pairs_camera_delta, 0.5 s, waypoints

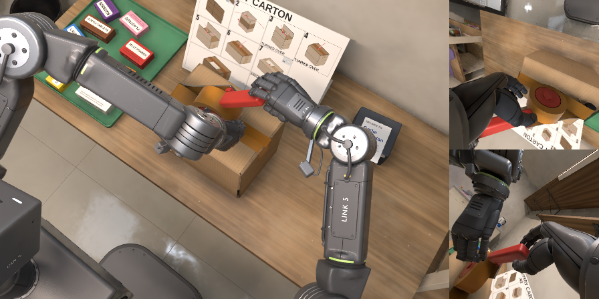R 71 -95 855, -45 -19 87, -61 -65 -46, 32, tips 13 17 104, 18 62 105, 4 61 105, -10 61 102, -23 63 92. L -17 -59 916, -10 -56 82, -63 -60 -49, 42, tips 12 -12 104, 18 -67 105, 3 -67 105, -11 -67 102, -23 -69 92. Base. Camera 1182, 0 -36 -93

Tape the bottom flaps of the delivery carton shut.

R: position x=-1 y=-1 z=+0 grip=-1 thumb thumb_x=+0 thumb_y=-1 thumb_z=+0 index index_x=+0 index_y=+0 index_z=+0 middle middle_x=+0 middle_y=-1 middle_z=+0 ring ring_x=+0 ring_y=+0 ring_z=+0 little little_x=+0 little_y=+0 little_z=+0 | L: position x=+30 y=-40 z=+16 rotation rx=+0.1 ry=+0.4 rz=+0.1 grip=-10 thumb thumb_x=+0 thumb_y=-5 thumb_z=+0 index index_x=+0 index_y=+5 index_z=+0 middle middle_x=+0 middle_y=+5 middle_z=+0 ring ring_x=+0 ring_y=+5 ring_z=+0 little little_x=+0 little_y=+5 little_z=+0 | base forward=+0 left=+0 turn_left=+0.0
